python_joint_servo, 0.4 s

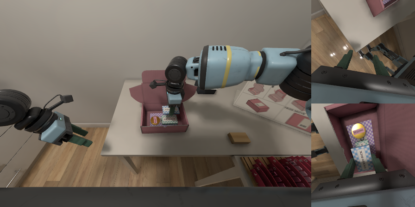R joints 128 21 -109 93 101 -75 -23, 511 -73 122, 0 0 -100, 100 4 0, 48. L joints 140 81 -118 135 104 -63 6, 354 262 142, 3 -43 -90, -69 -67 29, 60. Torso joints 412. Base. Head 0 48. Camera 190 0 516, 67 0 -74, 0 -100 0
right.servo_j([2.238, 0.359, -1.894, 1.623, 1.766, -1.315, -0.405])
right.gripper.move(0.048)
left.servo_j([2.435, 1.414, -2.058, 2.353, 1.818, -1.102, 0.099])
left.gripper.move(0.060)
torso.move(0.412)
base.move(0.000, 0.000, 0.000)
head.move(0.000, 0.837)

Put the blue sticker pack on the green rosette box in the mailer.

right.servo_j([2.193, 0.359, -1.911, 1.618, 1.725, -1.283, -0.400])
right.gripper.move(0.038)
left.servo_j([2.435, 1.412, -2.058, 2.352, 1.818, -1.101, 0.100])
